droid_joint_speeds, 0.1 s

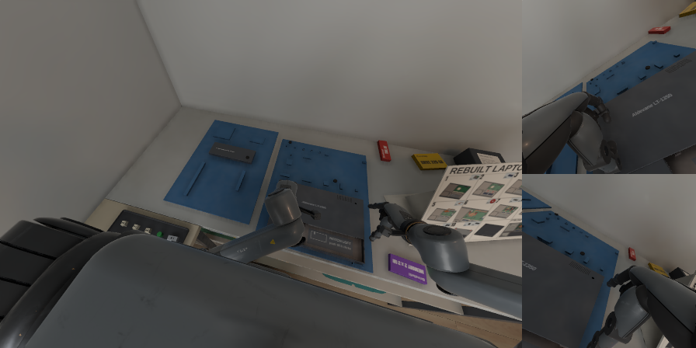R joints 63 101 -123 131 -19 -33 127, 404 -300 61, 3 12 -99, 99 -11 2, 69, tips 17 -13 122, 29 101 125, 6 44 75, -13 40 67. L joints -4 12 -56 118 -27 -83 61, 401 -8 57, 1 -8 -100, -100 -9 -1, 18, tips 17 -20 108, 26 -67 109, 6 -44 75, -13 -40 67. Torso joints 719. Base. Head 15 57. Camera 118 19 641, 53 15 -84, 27 -96 0

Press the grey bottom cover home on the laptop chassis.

[0.00, -0.01, 0.00, 0.00, -0.01, 0.00, 0.01, 0.28, 0.000, 0.000, 0.000, 0.000, 0.000, 0.000, 0.000, 0.000, 0.000, 0.000, 0.000, 0.000, 0.39, -0.03, -0.31, -0.25, 0.08, -0.24, 0.37, 0.83, 0.000, 0.000, 0.000, 0.000, 0.000, 0.000, 0.000, 0.000, 0.000, 0.000, 0.000, 0.000, 0.002, 0.000, 0.000, 0.00, 0.00, 0.00]
